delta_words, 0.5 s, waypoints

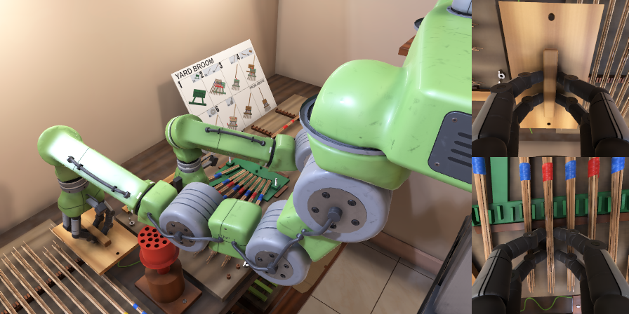R -127 708 709, 0 100 0, 73 0 -69, 8, tips 18 -12 147, 18 11 147, -18 12 147, -18 -13 147. L -354 654 583, 0 100 0, -64 0 -77, 11, tips 18 13 146, 18 -15 146, -18 -15 146, -18 13 146. Base. Camera 748, -1 60 80, 100 2 0

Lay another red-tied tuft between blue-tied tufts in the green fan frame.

R right 1 up 20 away 1 tipaway 0 open 5t500497500i500503500m500503500r500497500 L up 1 tipaway 0 close 11t500479489i499532482m500530484r500470483 B500500500
